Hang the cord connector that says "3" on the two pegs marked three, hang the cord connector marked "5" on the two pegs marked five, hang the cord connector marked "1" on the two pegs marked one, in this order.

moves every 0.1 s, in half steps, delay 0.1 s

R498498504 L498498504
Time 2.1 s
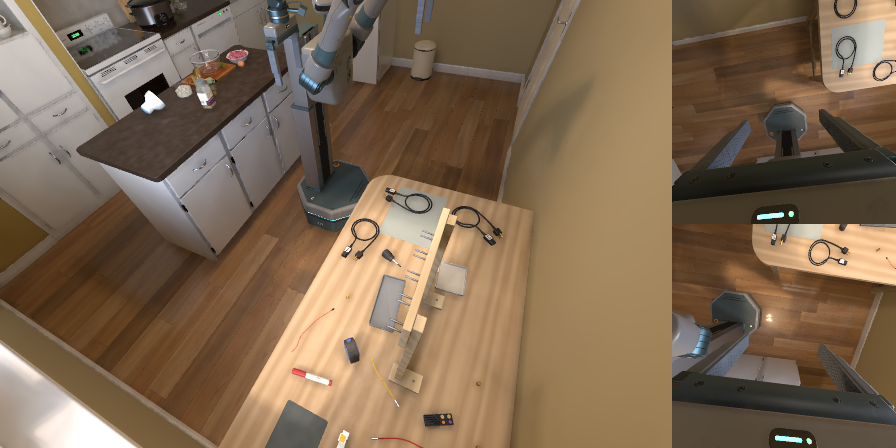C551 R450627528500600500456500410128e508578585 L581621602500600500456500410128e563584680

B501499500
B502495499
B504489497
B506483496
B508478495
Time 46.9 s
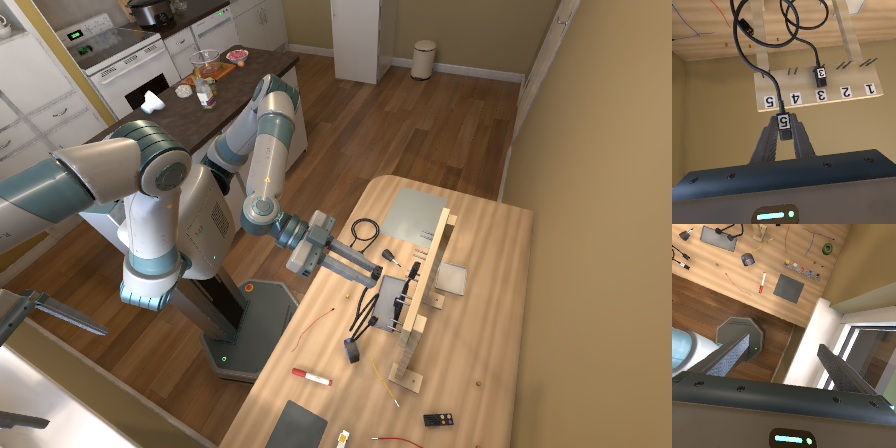C551 R384627279520598496480500402128e415576352 L512641324584544468537499593023e455597430

L499498480495508491500e502506493
L497496497
hold
hold
hold
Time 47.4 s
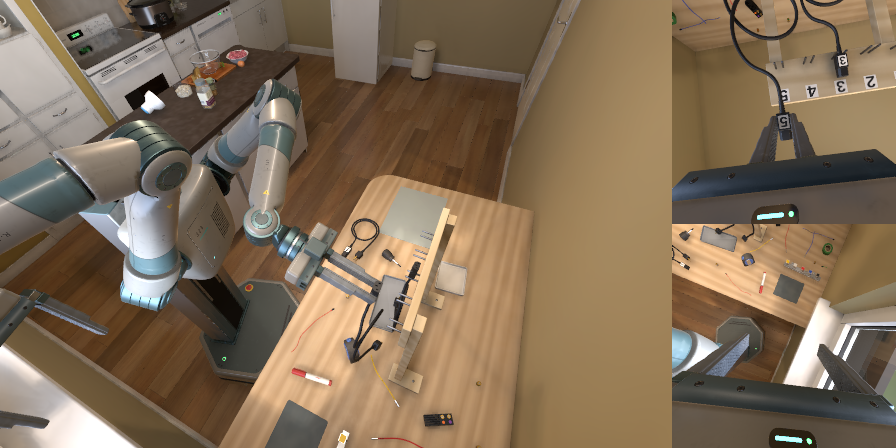C551 R384627279520598496480500402128e415576352 L511641318584536460544499590023e455599428

hold
hold
L500496506
L499496508
hold
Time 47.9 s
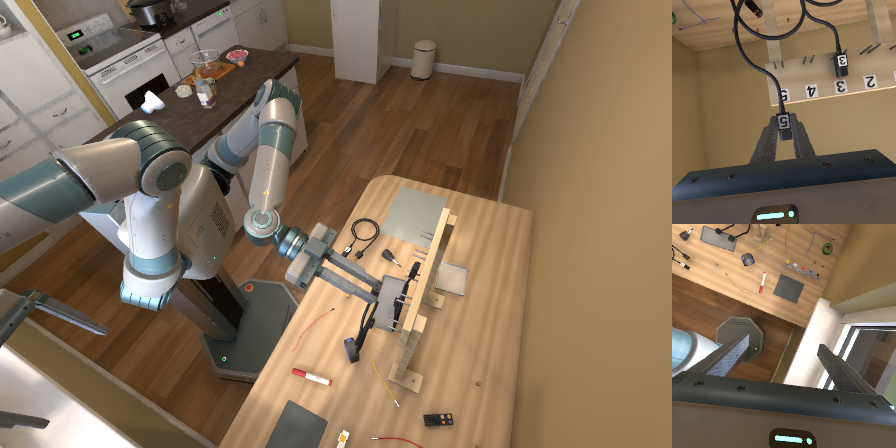C551 R384627279520598496480500402128e415576352 L512641318584536460544499590023e455599428

hold
L498498504
hold
hold
hold
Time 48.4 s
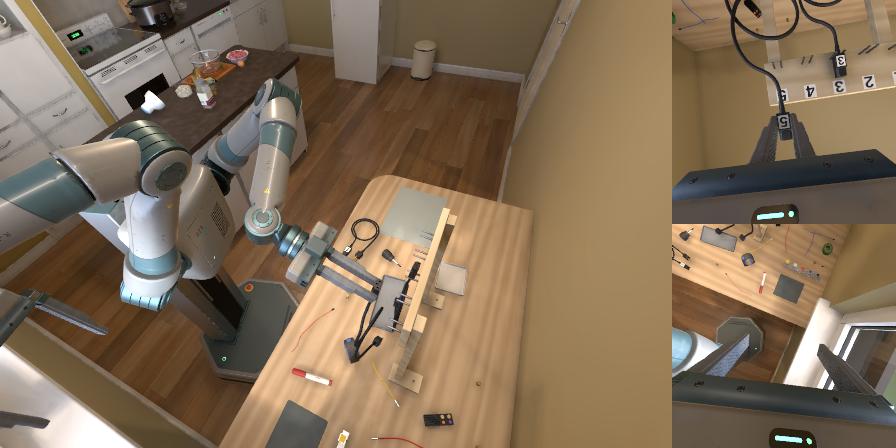C551 R384627279520598496480500402128e415576352 L512641318584536460544499590023e456599429

hold
hold
hold
hold
hold
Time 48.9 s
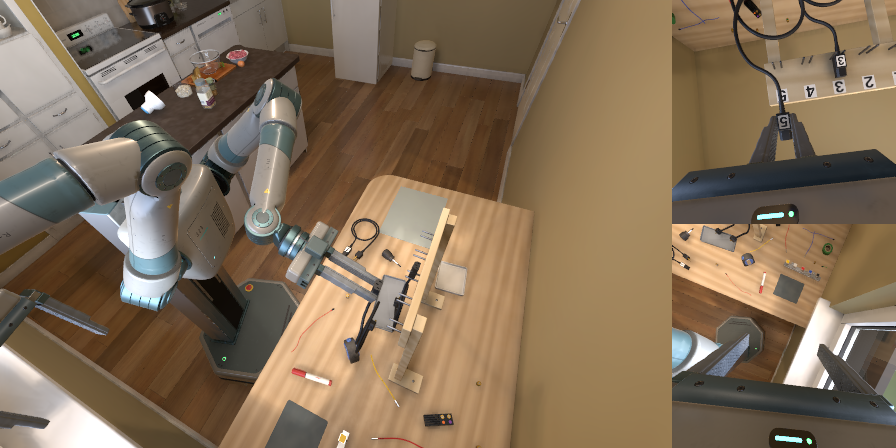C551 R384627279520598496480500402128e415576352 L512641318584536460543499590023e456599429

hold
hold
hold
hold
hold
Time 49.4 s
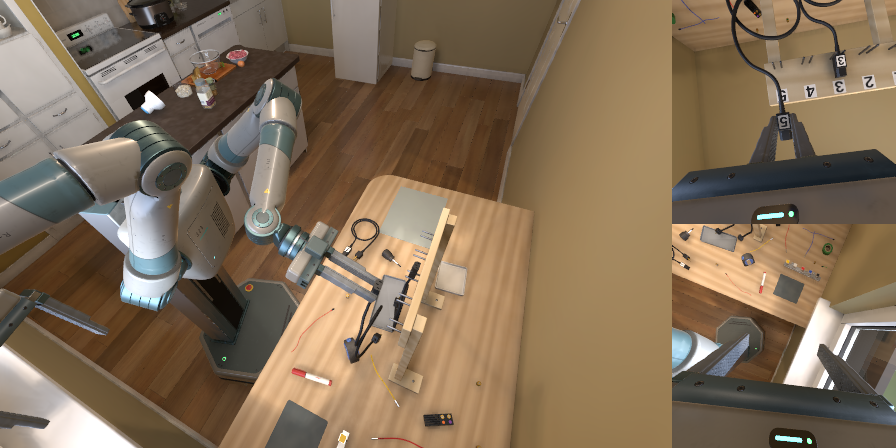C551 R384627279520598496480500402128e415576352 L512641318584536460543499590023e456599429

hold
hold
hold
hold
hold
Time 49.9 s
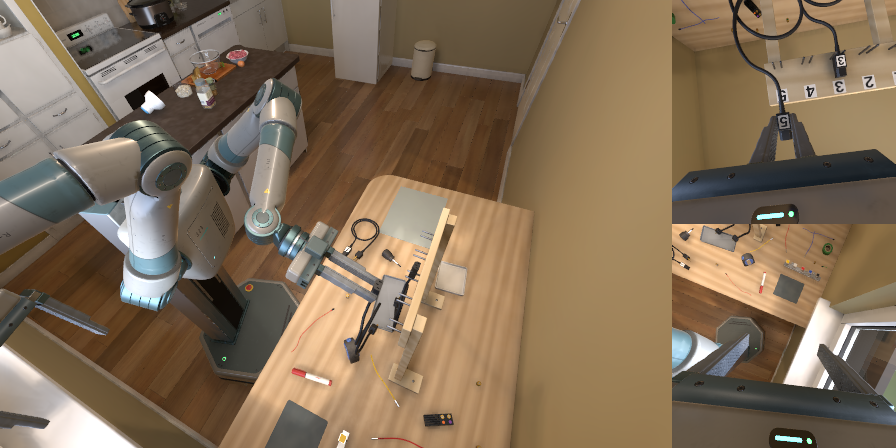C551 R384627279520598496480500402128e415576352 L512641318584536460543499590023e456599429

hold
hold
hold
hold
hold
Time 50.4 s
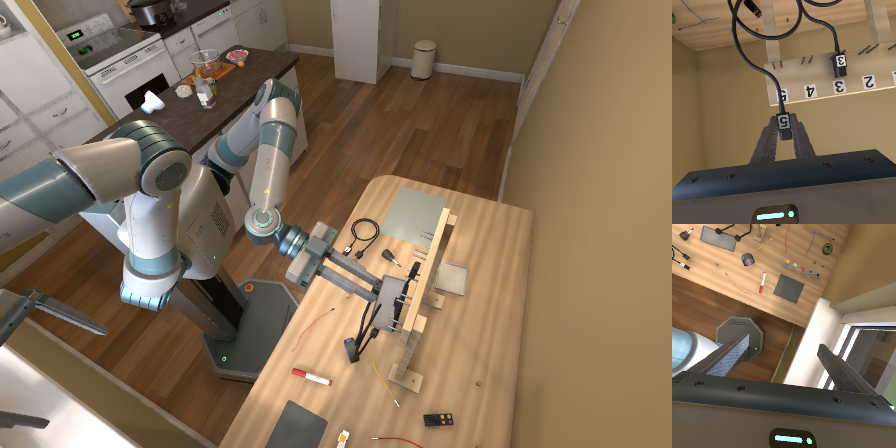C551 R384627279520598496480500402128e415576352 L512641318584536460543499590023e456599429

hold
L500518503
L504542502
L507568499
L512578498
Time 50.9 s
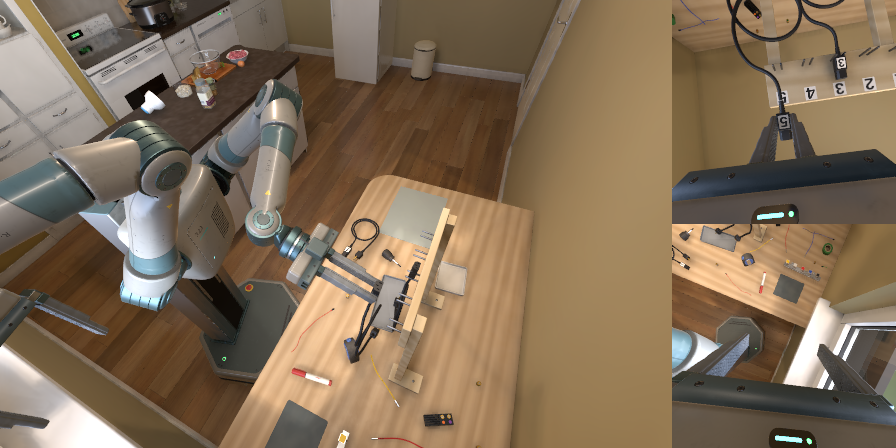C551 R384627279520598496480500402128e415576352 L512642318584536460544499590023e456600428

L519578495
L524568491
L531552487
L537536485
L537526485
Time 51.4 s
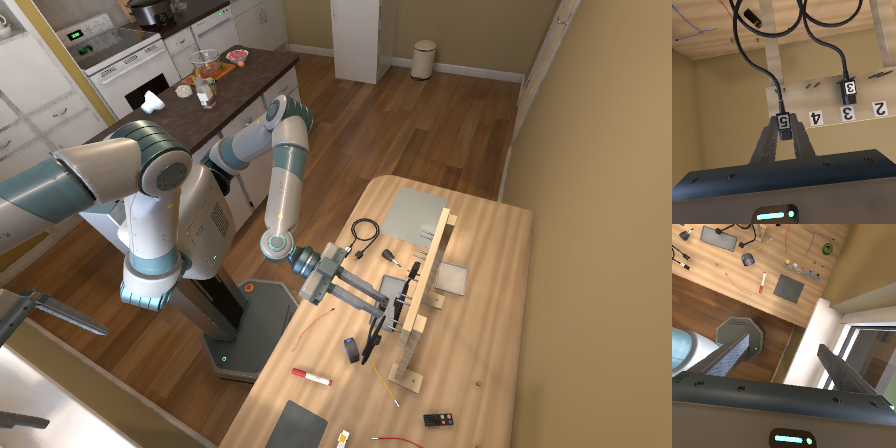C551 R384627279520598496480500402128e415576352 L517659316584536460543499590023e462608424

L534524487
L524526491e511524485
L513530497e510520487
L503530500
L497528503
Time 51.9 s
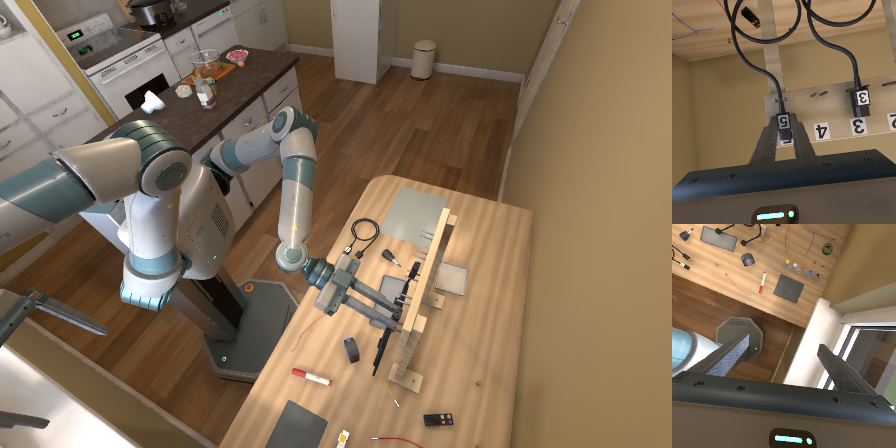C551 R384627279520598496480500402128e415576352 L523665313584536460543499590023e465613421

L497520503
hold
hold
hold
hold
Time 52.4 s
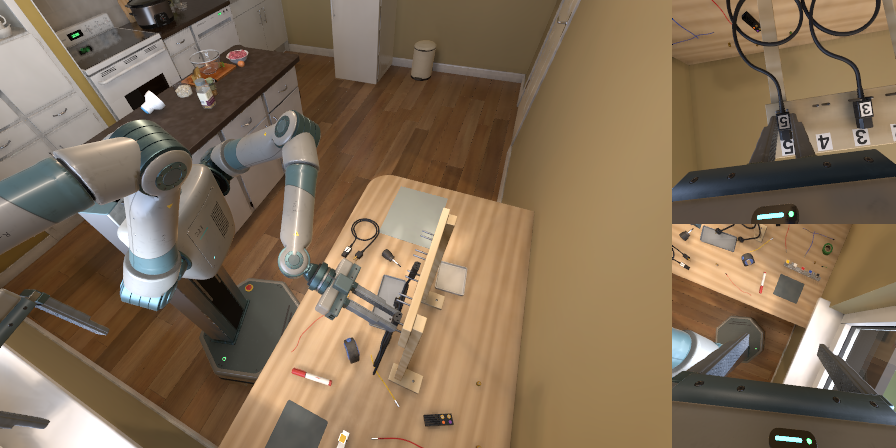C551 R384627279520598496480500402128e415576352 L523669313584536460543499590023e466615420

hold
L497496503499500498521
hold
hold
hold
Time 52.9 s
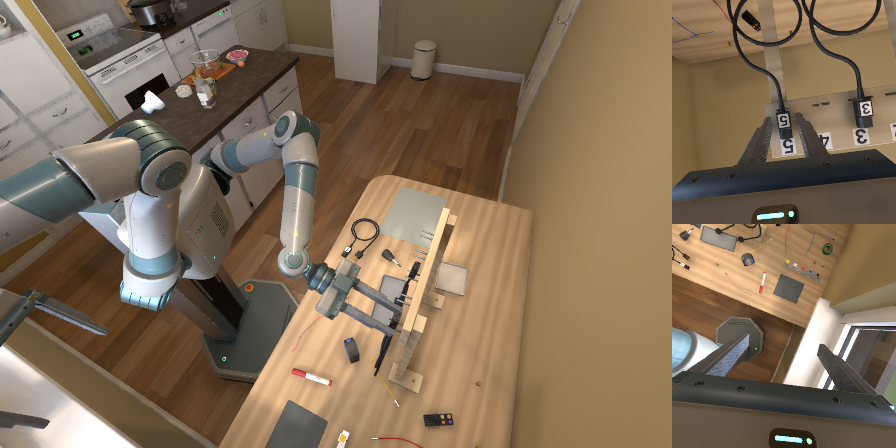C551 R384627279520598496480500402128e415576352 L523669313584536460543500590044e466615420

L486496509
L464490520
L439482530
L421478540
L414484553501496504500
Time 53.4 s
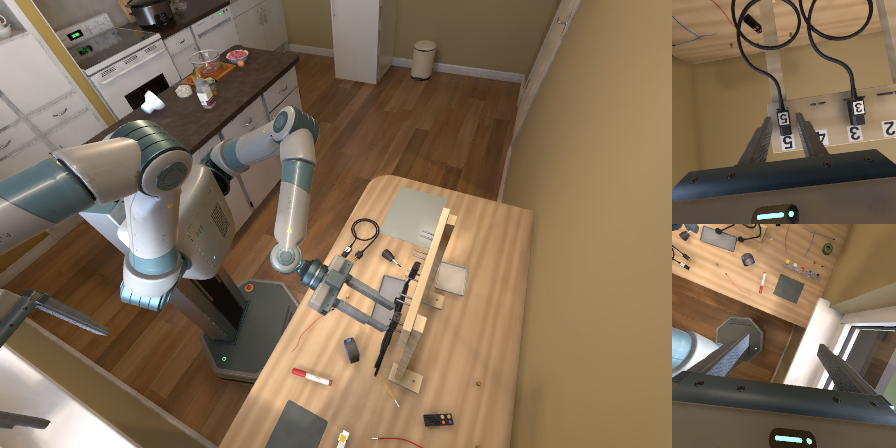C551 R384627279520598496480500402128e415576352 L517668316584536459544500590044e465613422

L420496572504490507500e477456525
L433518595506480513500
L456544615508468519500
L473562630508460525500
L483574639507456528500
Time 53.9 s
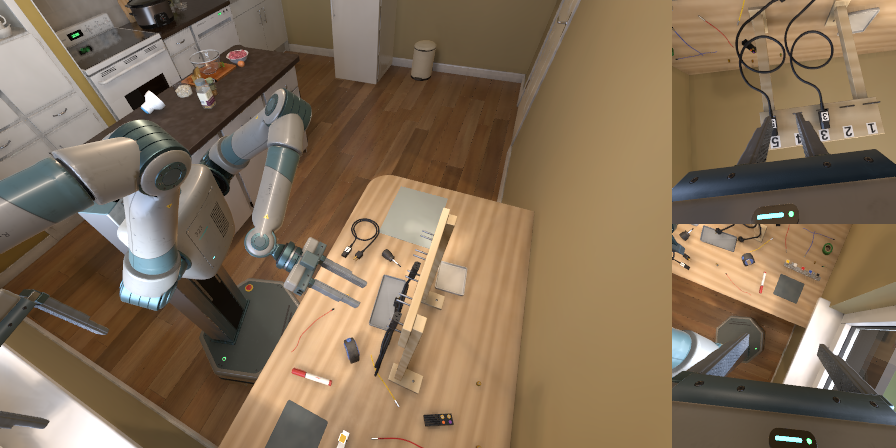C551 R384627279520598496480500402128e415576352 L504670333585543470533500594044e461605428

L486578642507456530500
L486580642504454530500e524514538
L485578641503454531500e525518542
L483578639500454531500e529522547
L483578639500454531500e533526555
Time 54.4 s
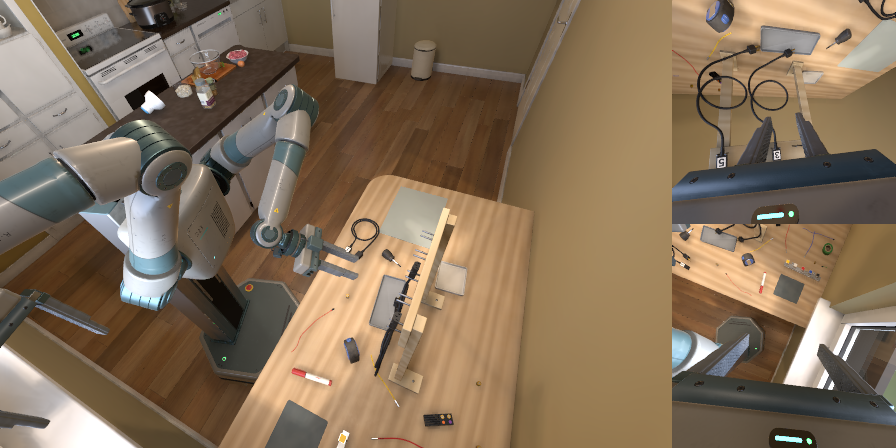C551 R384627279520598496480500402128e415576352 L502686361580560497503500600044e465606435

L482578640497454531500
L481578639496454529500
L479578637494454531500
L480578634492454530500
L481576633490454529500e533544598
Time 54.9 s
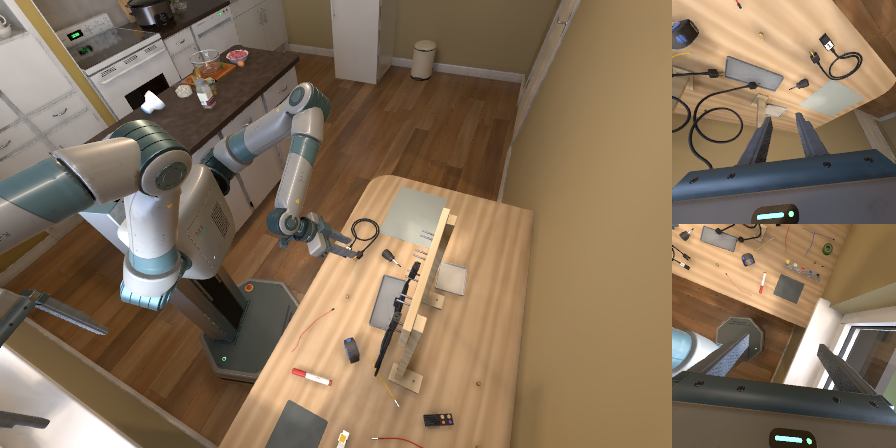C551 R384627279520598496480500402128e415576352 L499702389562576518472500596044e472612449

L479578630488454529500e528548605
L479580627486454527500e524552610
L478586620483454527500e521564615
L479594612481452527500e519574617
L480604595479452525500e516582606
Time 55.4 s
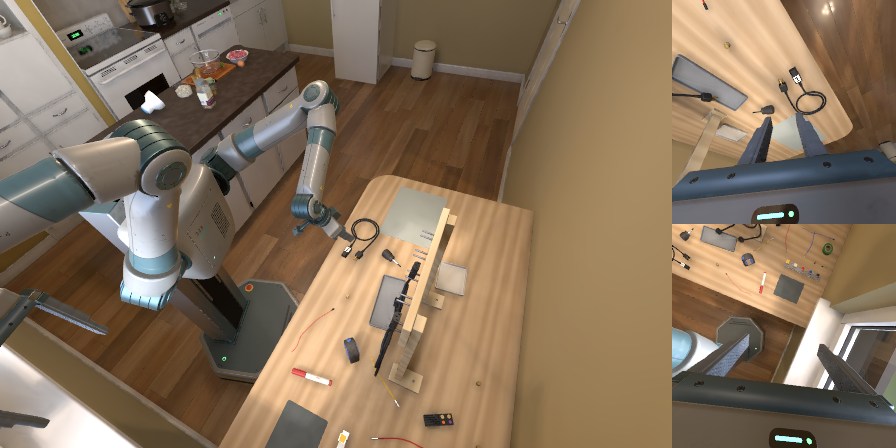C551 R384627280520598496480500402128e415576352 L496719415538588526442501582044e478622471

L482610572478452524500
L484604547480458520500
L489586525483466514500
L492560509489478509500
L496532501
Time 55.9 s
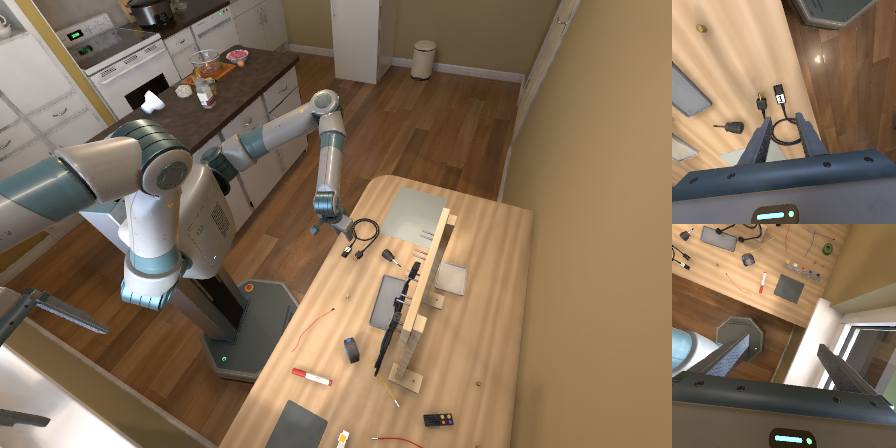C551 R384627280520598496480500402128e415576352 L493740427517596522420500561044e482639489

hold
hold
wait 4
L499498498
L497500497
hold
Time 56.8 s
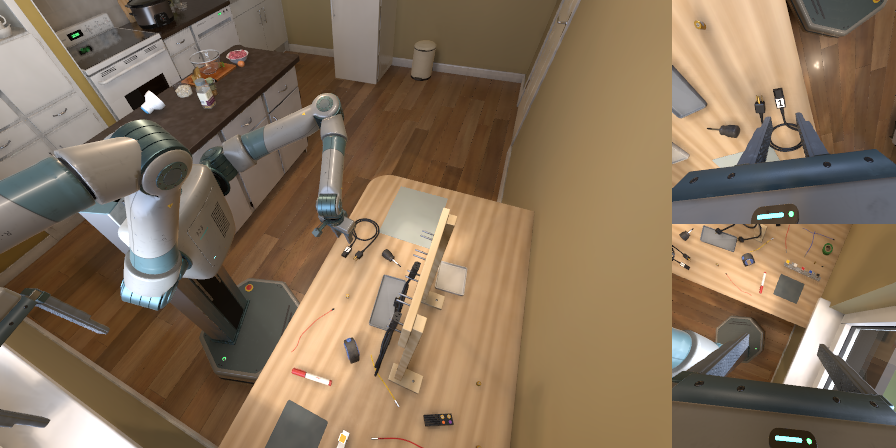C551 R384627280520598496480500402128e415576352 L493743427515597521419500558044e483643490

hold
hold
L500520500500498500497
L502546499
L503572497500496500497
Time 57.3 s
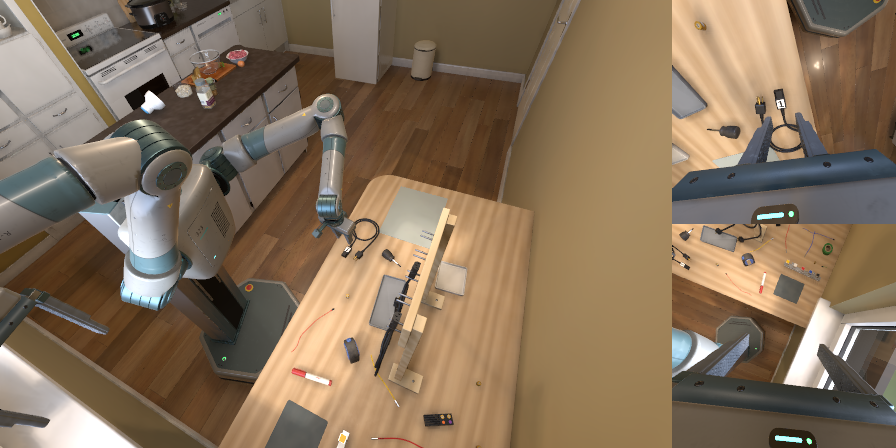C551 R384627280520598496480500402128e415576352 L493745426515597521418500558041e483643489

L504584499e517552483
L504582499
L502574499499498498500
L499558498
L497544500
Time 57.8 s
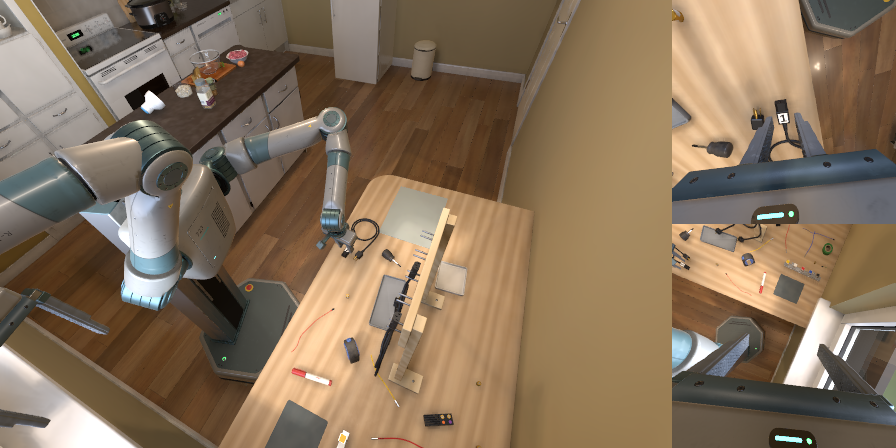C551 R384627280520598496480500402128e415576352 L494761426514597522417500556039e486653486

L498524501
hold
hold
L500498500500500500461
hold
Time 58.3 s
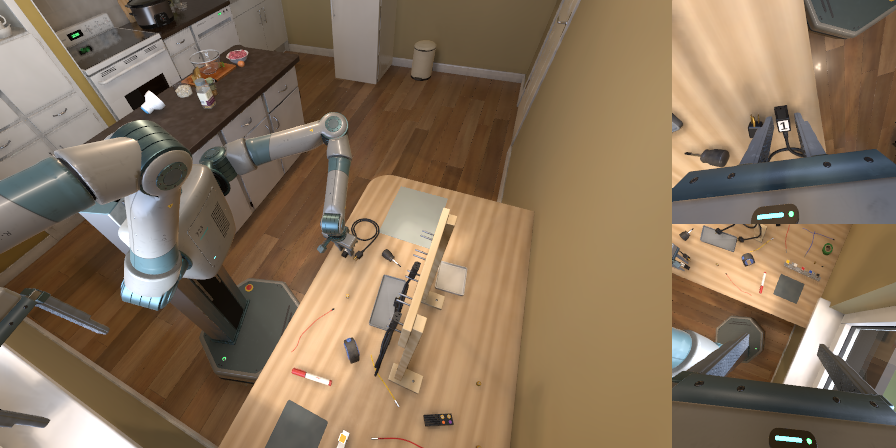C551 R384627280520598496480500402128e415576352 L494765426515597521417500556039e487658485

hold
L497498500
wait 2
L498472501
L498444501
L500412500
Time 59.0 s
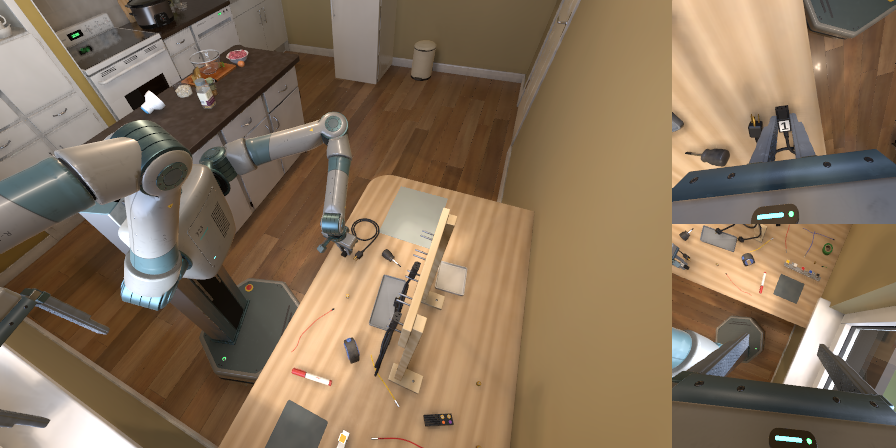C551 R384627280520598496480500402128e415576352 L494764426515597521417500556023e487657485

L497396500e483430514
L497384497e480424514
L495382497e478422511
L492382494e476426509
L491384489e475426505
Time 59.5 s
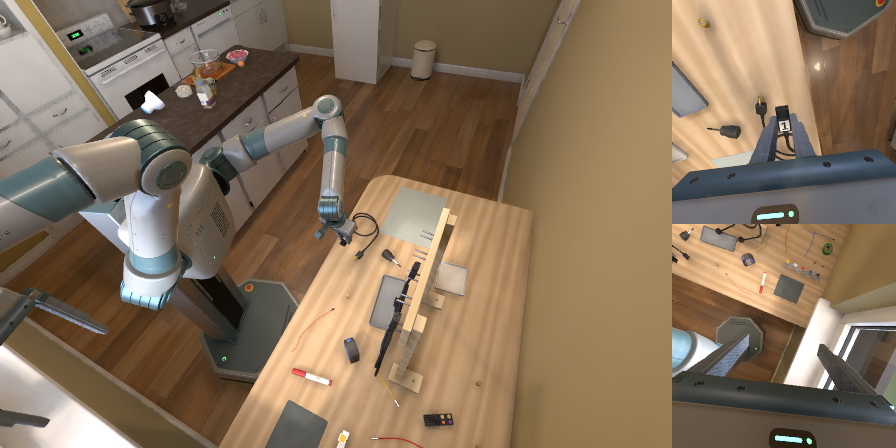C551 R384627280520598496480500402128e415576352 L494742426515597521417500556023e483644489

L490382485
L487384482
L485384479
L482386476
L480388473e473436483
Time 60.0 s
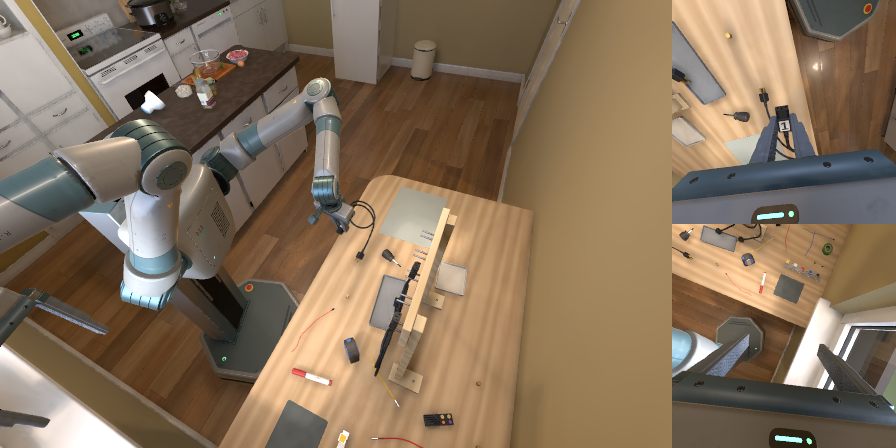C551 R384627280520598496480500402128e415576352 L492719422514597521417500556023e478629489

L478388471e472436479
L476388468e472436476
L475388467e473440473
L475390467e471442472
L477390467e471446472
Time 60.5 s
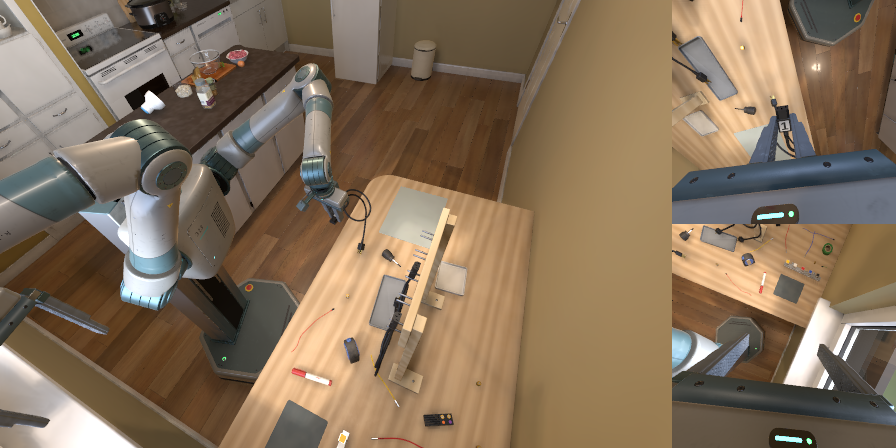C551 R384627280520598496480500402128e415576352 L487696416514597521417500556023e472616485

L477388467500498500500e471448472
L480386467497494503500e471452475
L489384465490484506500e473458483
L500384466482474510500e477468491
L516394469472464513500e485484507
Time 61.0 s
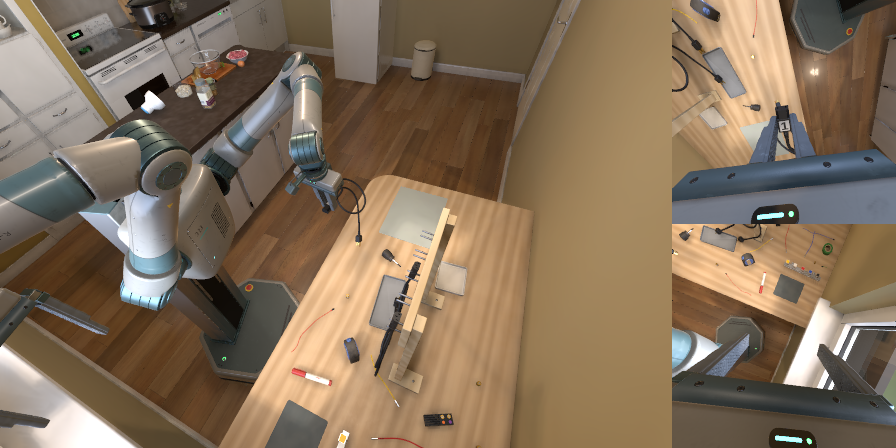C551 R384627280520598496480500402128e415576352 L484673409511598519414500552023e466605481

L531408474465456514500e491498521
L543424477459450513500e499510533
L549434477455446512500e500512537
L553442476455446509500e499514540
L556446474454446504500e498514544
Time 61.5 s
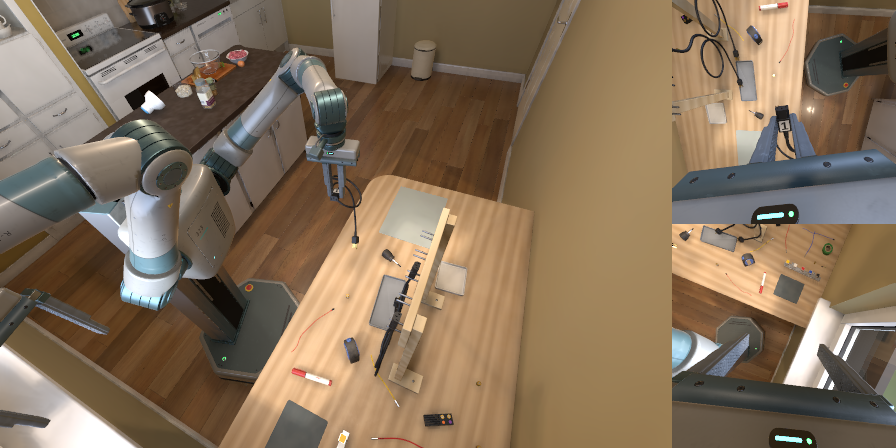C551 R384627280520598496480500402128e415576352 L491655403499600494402500521023e464604485

L561450470453446500500e498516544
L564452470453446497500e494516546
L568456469454446494500e492514546
L569458471454446492500e489512546
L571462469454446486500e485508544
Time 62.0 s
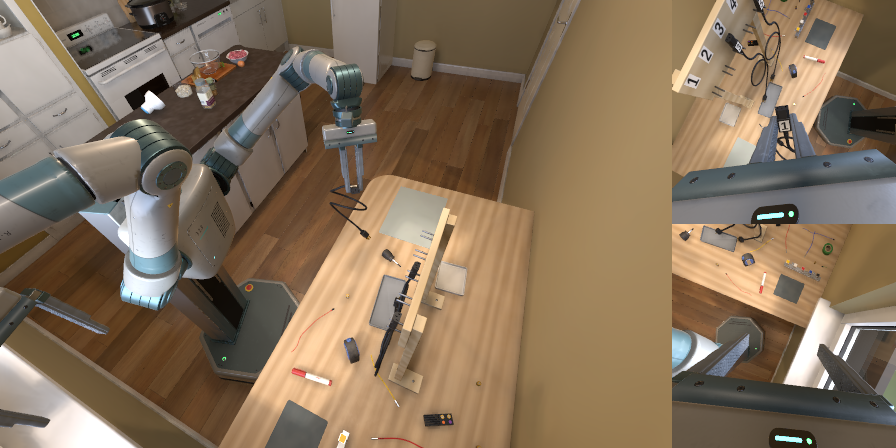C551 R384627280520598496480500402128e415576352 L504646396507592462402500482023e463606494

L571464469455446483500e482504541
L574468470456446479500e480496535
L575472471458446475500
L575478471461446472500
L573484472464446470500
